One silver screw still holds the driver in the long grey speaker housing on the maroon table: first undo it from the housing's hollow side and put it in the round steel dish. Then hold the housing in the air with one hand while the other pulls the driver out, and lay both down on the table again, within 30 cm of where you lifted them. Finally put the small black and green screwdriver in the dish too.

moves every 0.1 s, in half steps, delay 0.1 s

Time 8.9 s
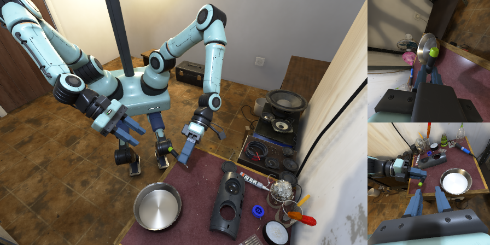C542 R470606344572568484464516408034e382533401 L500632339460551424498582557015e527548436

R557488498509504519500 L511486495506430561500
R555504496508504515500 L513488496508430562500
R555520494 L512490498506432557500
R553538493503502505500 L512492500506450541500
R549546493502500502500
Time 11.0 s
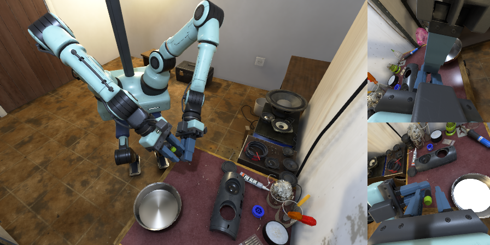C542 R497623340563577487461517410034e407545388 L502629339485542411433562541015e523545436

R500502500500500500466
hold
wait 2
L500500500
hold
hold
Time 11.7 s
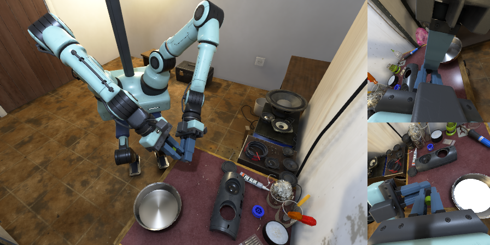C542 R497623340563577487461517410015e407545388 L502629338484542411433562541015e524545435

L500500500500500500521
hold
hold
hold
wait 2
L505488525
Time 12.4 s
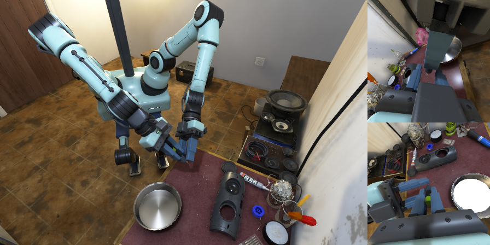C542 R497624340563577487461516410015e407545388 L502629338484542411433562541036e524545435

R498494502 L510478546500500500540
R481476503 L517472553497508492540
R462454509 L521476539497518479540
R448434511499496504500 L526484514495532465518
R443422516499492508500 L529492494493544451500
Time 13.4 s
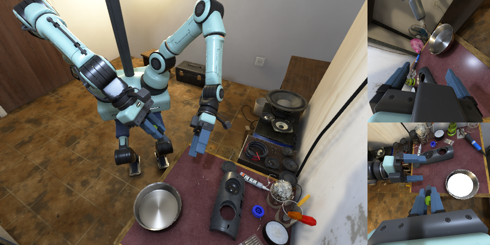C542 R483601345555583493470513406015e397535397 L512625341469547417488584552094e524542441

R440394524502474531500 L541506465491558434500
R440392524502472529500 L541508467491558432500
R440392524502472529500 L543508468491558432500
R440392526500472528500 L543508468491558432500
R440392526500472528500 L545508466493558434500
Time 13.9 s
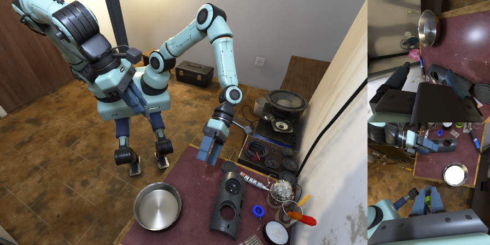C542 R471580350539592503486509401015e395532401 L520626334462558428546579540094e526547436

R440392526500472530500 L545508466493558434500
R442398524502474529500 L547508466493558434500
R459426518501480520500 L547508466491558434500
R476458511502488512500 L547508466491556434500
L545510466491556436500
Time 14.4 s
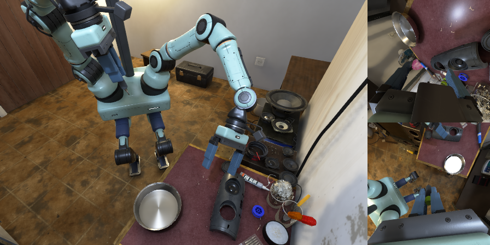C542 R459560355521598508502508400015e402533401 L530628326466573440589545505094e525554425

L545510466491554436500
R502500500500500500500 L545516468492552440500
R500500500 L543524470492546444500
L532546476494536459500
L520562485496524471500
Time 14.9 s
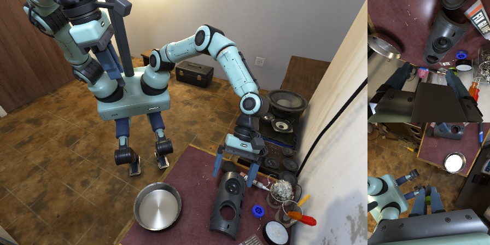C542 R459559355519598508503508400015e402533401 L538630321476581446596509473094e524560419

L511556491
L505534497499506494500
hold
L500502500
hold
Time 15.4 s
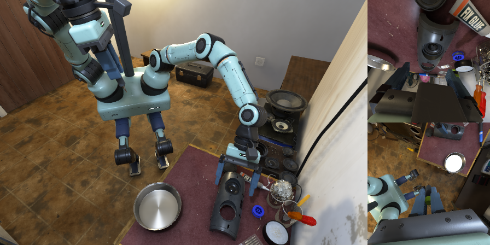C542 R459559355520598508503508400015e402533401 L540638319479582446593500464094e525565416

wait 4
L500520500
L500542498
L500562498
L500566498
L500560498e513536492
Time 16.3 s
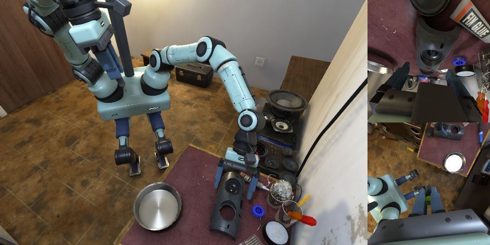C542 R459559355520598508503508400015e402533401 L540646319479582446593500465094e526569414

L500554500e513532496
L500546498
L500540500
L500526500
hold
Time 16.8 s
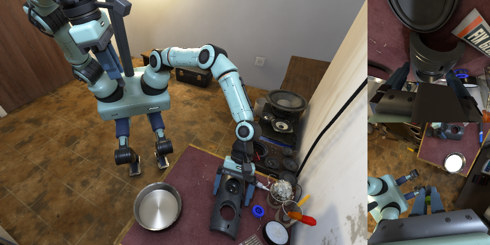C542 R459559355520598508503508400015e402533401 L540655319479582446594500465094e527574413

hold
hold
hold
L500500500500500500460
L500500500500500500460
L500500500500500500460
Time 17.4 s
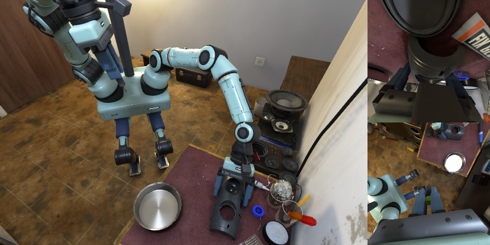C542 R459559355520598508503508400015e402533401 L540656319479582446594500465088e528575413

L500500500500500500490
L500500500500500500490
L500500500500500500490
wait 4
L500470500
L500440500
L498412500498504500500
L494406503496510499500
L487410508492520501500
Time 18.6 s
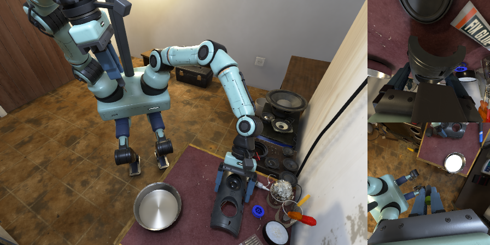C542 R459559355520598508503508400015e402533401 L540647319479582446593500464088e527571414

L476416513488532500500
L467424522484546502500
L458430526478558501500
L451434532474568500500
L447436535469574502500
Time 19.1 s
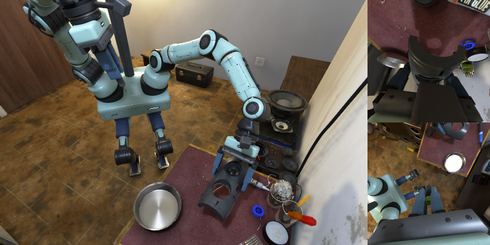C542 R459559355520598508503508400015e402533401 L534631322464576446580495440088e528565420

L444438537467574501500
L446440537464572501500
L446444537457570502500
L446446537453566504500e525514524
L444448537449562505500
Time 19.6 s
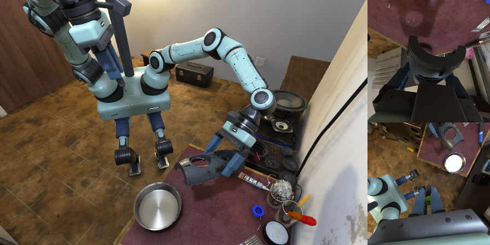C542 R459559355520598508503508400015e402533401 L523619329439564453542476412088e532565424

L444450537445558506500
L445450535440556508500
L445454535436552509500
L447454533434548511500
L445458535432542513500
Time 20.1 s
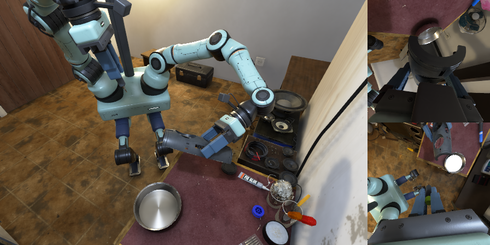C542 R459559355520598508503508400015e402533401 L512610337419543461509443418088e537568429

L447460533428536512500
L445464533426532512500
L447468531424528512500
L445470531423524513500e531552525
L447474531421518515500
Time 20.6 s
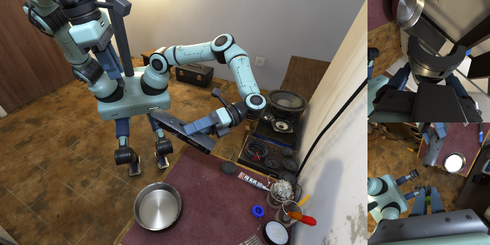C542 R459559355520598508503508400015e402533401 L501602343408518466499410456088e542573434

L447476529421512517500
L447478529419508517500
L447480529419504517500
L447482529419498517500
L449484529421494517500
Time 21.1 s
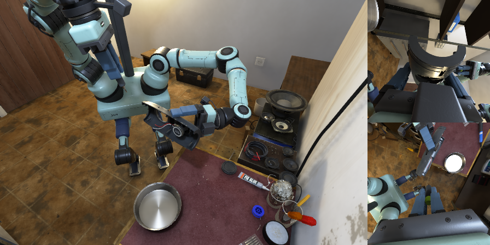C542 R459559355520598508503508400015e402533401 L489598349405487472509402515088e549590439

L450486527421490517500
L450490527421486517500
L450492527423482517500
R502502500 L450494527423478519500
R504518501 L450494527425474520500
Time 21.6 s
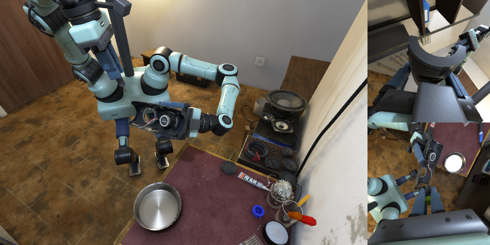C542 R459559355520598508503508400015e402533401 L480596354410464476515422560088e550606441

R508534503 L450496525424470522500
R510548503 L450496527426468522500
R512554504 L450498527426468522500
R512556504 L449500529426468522500
R512552504 L454500528430470521500
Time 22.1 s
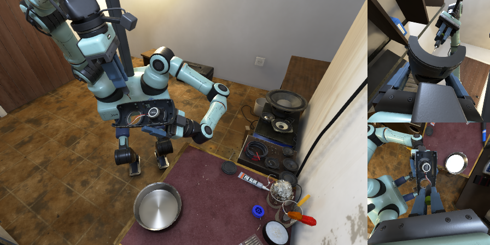C542 R461568355519598508503508400015e399532401 L469595360422439485506470595088e541636439

R508538503 L465500521449478515500
hold
hold
hold
hold
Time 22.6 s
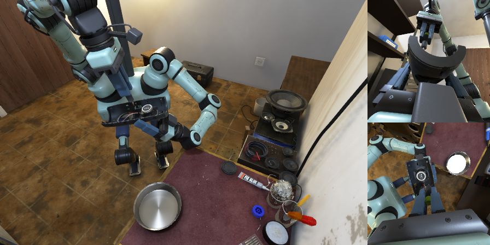C542 R462573355520598508502508400015e398532402 L465595363427432492498491600088e534645437

hold
L500500500
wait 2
R504514503504520503500
R505528505508540503500
R509540507512558504500
R507542507514562504500
R507538505512552504500
R506534503508536503500
